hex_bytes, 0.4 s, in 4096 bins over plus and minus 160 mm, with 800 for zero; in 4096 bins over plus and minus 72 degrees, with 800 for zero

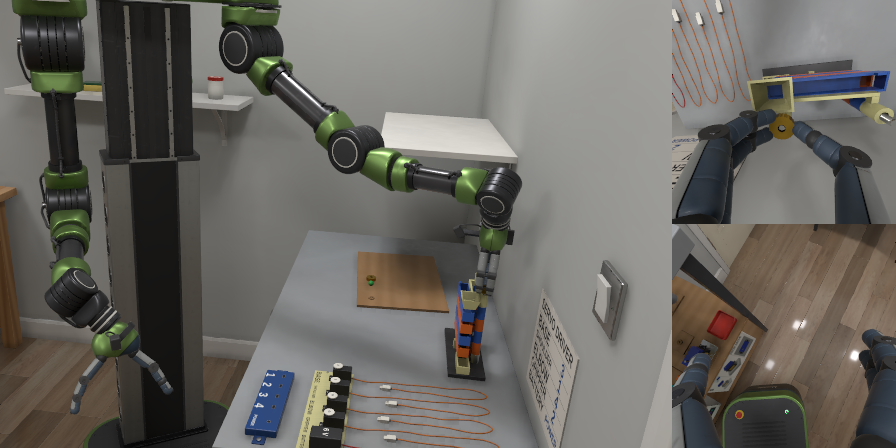R -380 747 1024, 21 87 -45, -90 0 -43, 126, tips 0 -88 137, 12 87 139, -12 87 139. L 359 553 1227, -3 100 -8, 31 9 95, 18, tips 0 17 144, 12 -17 145, -12 -18 146. Base. Camera 1556, 2 33 94, 100 -5 0

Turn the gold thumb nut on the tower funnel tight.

8008008008008008000008008008008008008008008008007F67FB7F97F7867C9DFB380080080080080F80880080E7FE800800800
